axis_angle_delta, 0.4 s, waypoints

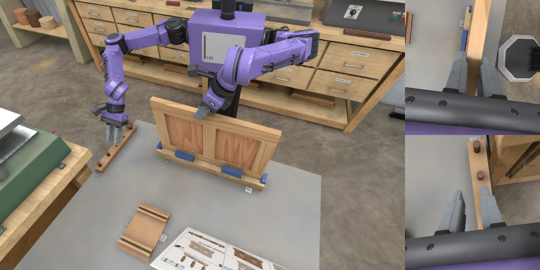R 616 -363 88, 55 -8 -83, -11 -99 2, 26. L 596 12 311, -6 -47 -88, -99 13 0, 20. Base. Camera 1030 127 752, -61 -16 -78, -24 97 -1

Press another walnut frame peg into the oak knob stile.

right position: 1.4 -1.9 -0.4; rotation: 0.67 0.25 -0.70 2.1
left position: 0.0 0.0 -0.1; rotation: 0.50 -0.83 -0.27 0.1; gripper: 0.0
base: 0.0 0.0 0.0
